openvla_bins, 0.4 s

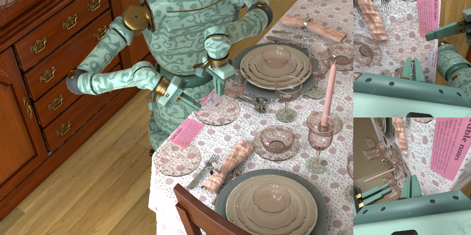R 68 -35 1943, 85 51 12, -43 53 73, 2. L 141 -88 1899, 8 72 69, -56 -53 63, 6. Camera 1400, -8 -72 -69

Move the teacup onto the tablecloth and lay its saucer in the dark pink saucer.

76 167 96 129 119 130 0 128 159 156 128 128 128 0
